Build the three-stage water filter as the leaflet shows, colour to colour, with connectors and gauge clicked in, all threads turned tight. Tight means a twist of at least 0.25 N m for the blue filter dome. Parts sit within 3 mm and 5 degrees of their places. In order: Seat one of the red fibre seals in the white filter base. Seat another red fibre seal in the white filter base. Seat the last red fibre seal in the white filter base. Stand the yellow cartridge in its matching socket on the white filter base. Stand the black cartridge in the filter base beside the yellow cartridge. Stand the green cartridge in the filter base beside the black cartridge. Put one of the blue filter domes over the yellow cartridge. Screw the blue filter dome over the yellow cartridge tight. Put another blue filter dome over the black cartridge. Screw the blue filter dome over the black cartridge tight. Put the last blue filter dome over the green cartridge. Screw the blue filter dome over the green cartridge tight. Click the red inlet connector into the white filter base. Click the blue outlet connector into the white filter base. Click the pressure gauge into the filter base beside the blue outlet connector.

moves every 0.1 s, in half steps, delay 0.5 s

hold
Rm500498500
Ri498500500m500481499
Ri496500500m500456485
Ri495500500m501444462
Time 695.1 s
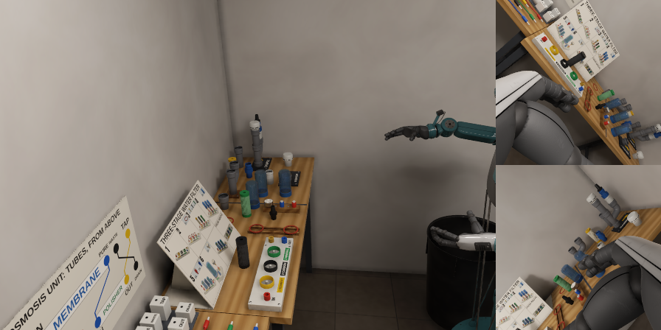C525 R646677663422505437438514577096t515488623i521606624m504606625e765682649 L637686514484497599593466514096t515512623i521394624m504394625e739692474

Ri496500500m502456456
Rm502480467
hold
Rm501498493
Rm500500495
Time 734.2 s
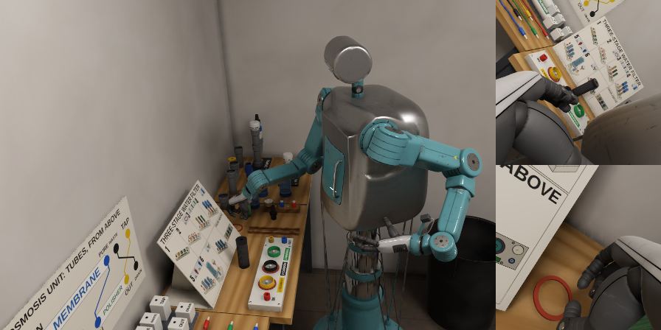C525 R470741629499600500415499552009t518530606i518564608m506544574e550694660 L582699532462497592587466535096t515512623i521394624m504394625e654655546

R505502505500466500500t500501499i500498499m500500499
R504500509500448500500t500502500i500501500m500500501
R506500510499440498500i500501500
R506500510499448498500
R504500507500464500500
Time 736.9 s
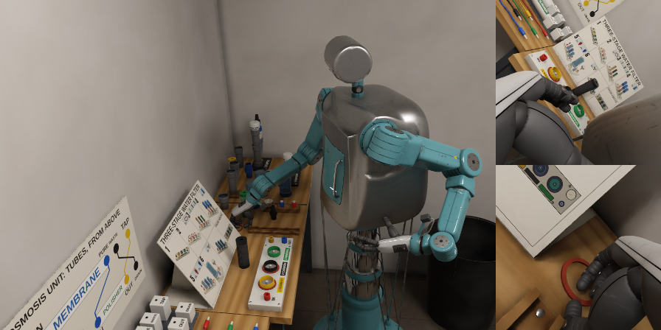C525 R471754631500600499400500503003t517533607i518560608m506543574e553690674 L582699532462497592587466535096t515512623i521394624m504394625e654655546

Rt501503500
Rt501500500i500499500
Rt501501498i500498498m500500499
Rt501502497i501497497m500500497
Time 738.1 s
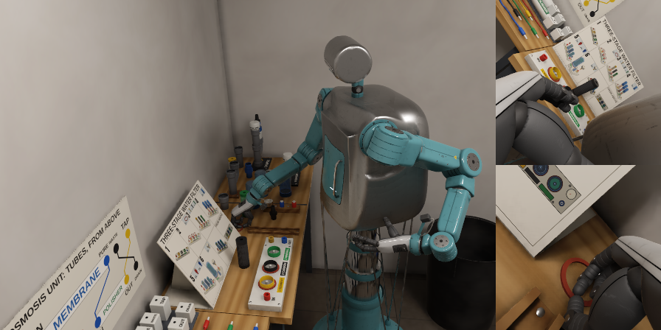C525 R471754631500600499400500503000t517537606i520552608m506544570e553690674 L582699533462497592587466535096t515512623i521394624m504394625e654655546

R500482500t501502499i501498499m500501499
R500478500i500498499m500500501
R504466499
R512456495m500500502
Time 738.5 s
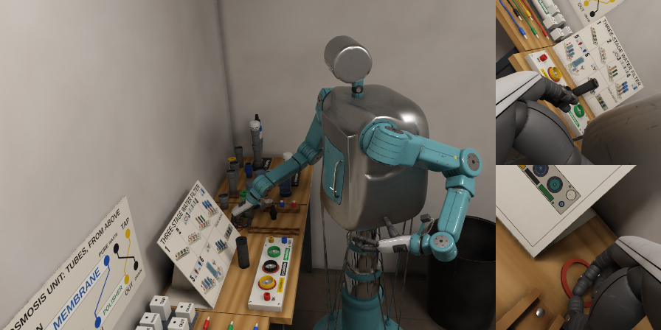C525 R471754631500600499400500503000t517536606i519552608m506544567e553690674 L582699533462497592587466535096t515512623i521394624m504394625e654655546

R531452486
R550452476500496500500
R570452465500494500500
R581454456501494498500
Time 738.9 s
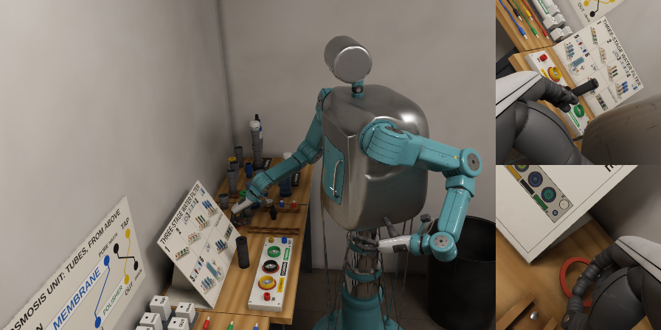C525 R472749631500600499400500504000t518536607i519552608m506544566e553689676 L582699532462497592587466535096t515512623i521394624m504394625e654655546

R582462444501494498500t500503499
R579472432500492500500t500504498i500497498e527514478
R571484422500492500500m500500499e520520464
R563494414500492500500e516524448
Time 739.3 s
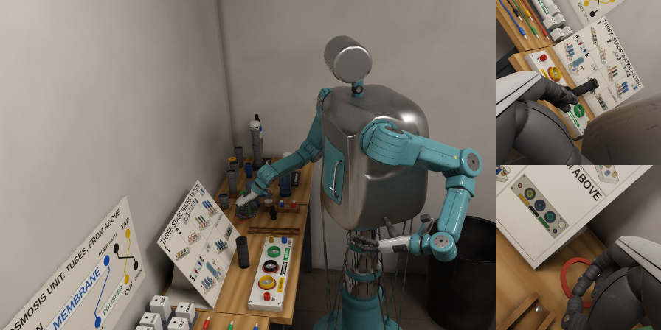C525 R482738627499600499400499501000t518536607i519552608m506544567e558689679 L582699533462497592587466535096t515512623i521394624m504394625e654655546

R555502407501492498500t500503499i500498499
R543508402501492498500m500500501
R530516398500492500500
R518522397500492500500
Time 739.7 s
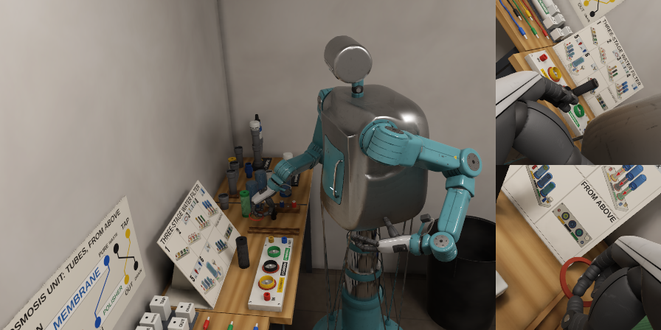C525 R498732613499600499400499496000t517536607i519552608m506544567e565692675 L582699533462497592587466535096t515512623i521394624m504394625e654655546

R509522407500494500500
R503520422498494499500i501497498e485506440
R502522449t501504498i501496498m500500499e487502463
R501524473t501503498i501497498
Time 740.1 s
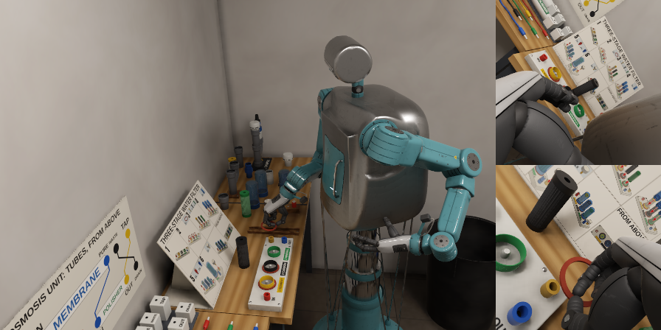C525 R508734593500600500400500490000t517536607i519552608m506544567e567697659 L582699533462497592587466535096t515512623i521394624m504394625e654655546

R501516490i500497499
Rm500500501
Rt500503499
hold
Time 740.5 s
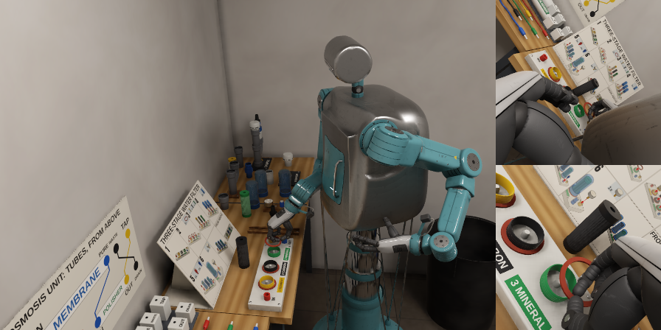C525 R509738577500600500401500487000t517536607i519552608m506544567e565699648 L582699532462497592587466535096t515512623i521394624m504394625e654655546

R499502502499500498500
R499504502491500489500
R498508501484500481500
R498510501488500484500
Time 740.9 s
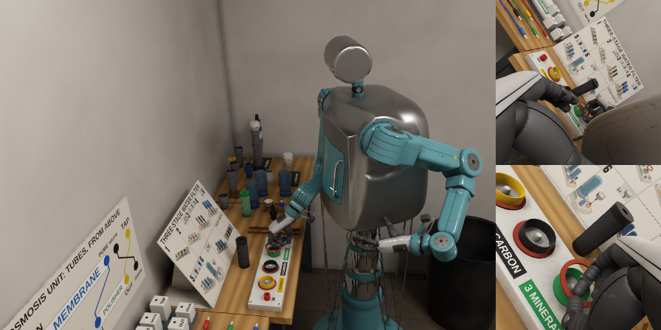C525 R509740575500600499401500486000t517536607i519552608m507544567e565699645 L582699532462497592587466535096t515512623i521394624m504394625e654655546

R498510499
R500508500
R500506500
hold
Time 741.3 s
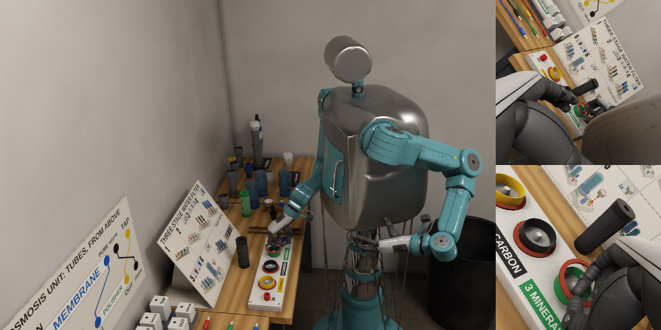C525 R509741575507600493401506486000t517536607i519552608m507544568e564699646 L582699532462497592587466535096t515512623i521394624m504394625e654655546

hold
hold
R502500501t500501499i500499499
R502498501t500499500i500499500
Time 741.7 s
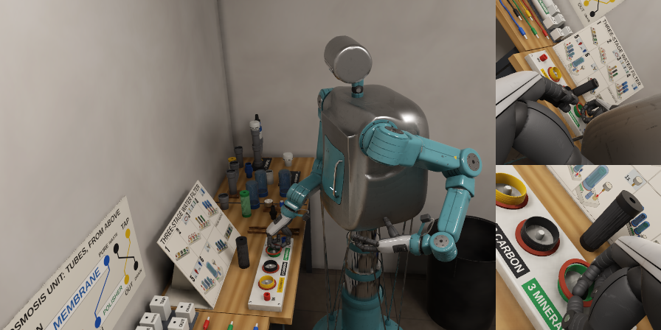C525 R509743575510599491401509486000t517536607i519552608m507544568e564699647 L582699532462497592587466535096t515512623i521394624m504394625e654655546

Ri500501500
R500496500t500498500i500502500
R500494500t500497500i500503500
R498494499t500496500i499503500
R494494498501500502500t500492500i499510499m500500502
R488494497505500505500t499489499i498515499
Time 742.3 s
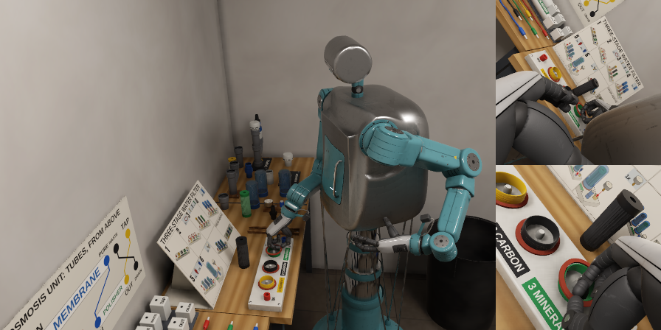C525 R509743575510599491401509486000t517536607i519552609m507544568e564699647 L582699532462497592587466535096t515512623i521394624m504394625e654655546

R483496495508498508500t499485501i498518499m500500502
R479498494509498511500t498486503i498516500m500500505
R481500495509500511500t498492501
R483500495508500510500
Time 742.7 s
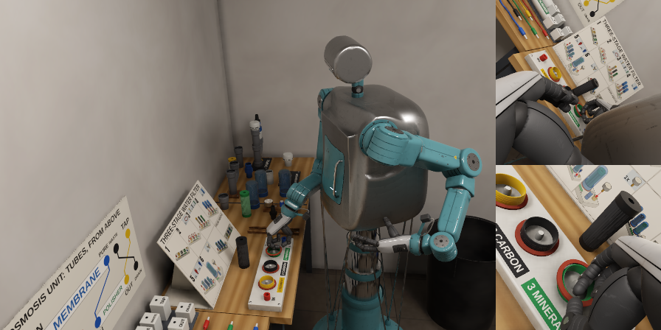C525 R509742575510599491401509486002t517533607i519556609m506544568e564699646 L582699533462497592587466535096t515512623i521394624m504394625e654655546

R488500497t500500499i500501500
R494500498501500502500t501500499
R500500500
hold
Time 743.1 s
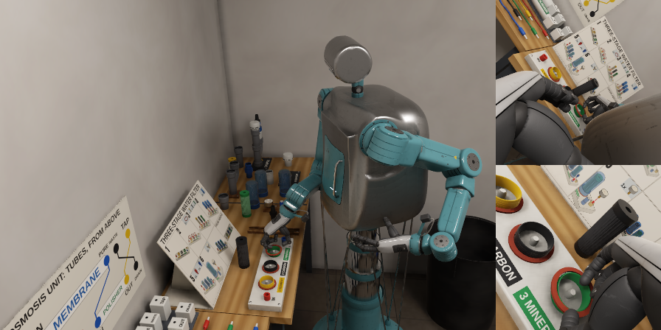C525 R506741574505600496401504486025t516519608i517573608m506544571e562699644 L582699532462497592587466535096t515512623i521394624m504394625e654655546

hold
hold
R500504500
R500508500
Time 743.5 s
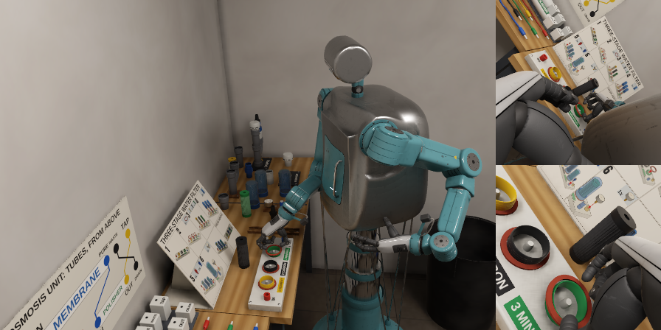C525 R503741573500600500401500486030t515516607i516578608m506544574e561698643 L582699533462497592587466535096t515512623i521394624m504394625e654655546

R500510500
R500512500
R500512500
R500516500
R499518502
